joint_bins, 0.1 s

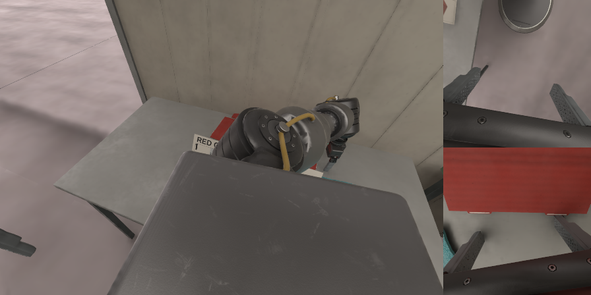R joints 116 131 -146 22 -58 25 -8, -256 -749 812, -1 0 -100, 7 -100 0, 110. L joints 135 1 -86 117 -69 41 -145, 316 -14 1275, 0 0 -100, 0 100 0, 110. Torso joints 827. Base. Head -75 48. Camera 70 -76 1521, 17 -65 -74, -97 -26 0

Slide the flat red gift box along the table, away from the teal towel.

128 128 130 129 127 126 128 255 128 128 128 128 128 128 127 255 128 131 128 128 128 128
